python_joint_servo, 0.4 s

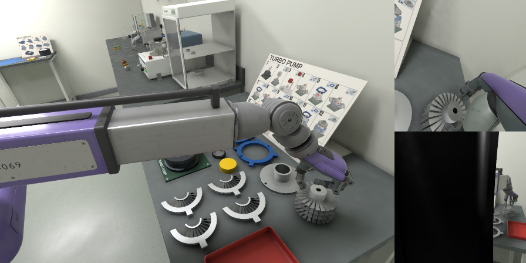R joints 23 86 192 -17 -52 28, 759 -329 94, 0 0 -100, 71 -71 0, 56, tips 15 12 122, 24 83 123, 6 83 123, -9 31 78, -18 32 70. Torso joints 689. Base. Camera 349 -499 516, 41 74 -54, 84 -54 -11
arm.servo_j([0.399, 1.505, 0.192, -0.290, -0.911, 0.495])
arm.gripper.move(0.056)
arm.move_thumb(0.015, 0.012, 0.122)
arm.move_index(0.024, 0.083, 0.123)
arm.move_middle(0.006, 0.083, 0.123)
arm.move_ring(-0.009, 0.031, 0.078)
arm.move_little(-0.018, 0.032, 0.070)
torso.move(0.689)
base.move(0.000, 0.000, 0.000)

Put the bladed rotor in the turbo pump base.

arm.servo_j([0.399, 1.492, 0.192, -0.293, -0.899, 0.499])
arm.move_little(-0.017, 0.032, 0.071)
